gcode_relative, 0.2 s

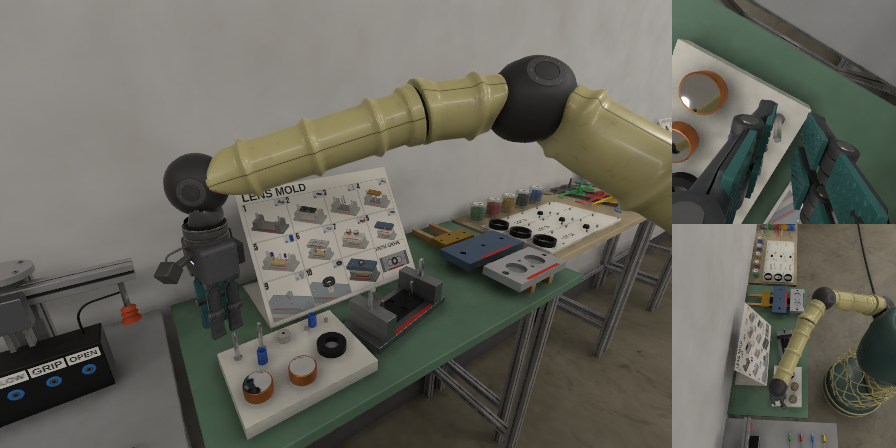R 744 304 120, 0 1 -100, 99 13 1, 24. Camera 264 410 475, 75 -54 -38, -59 -81 -2

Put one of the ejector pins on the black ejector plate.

G91 G1 X-1.5 Y2.0 Z-16.1
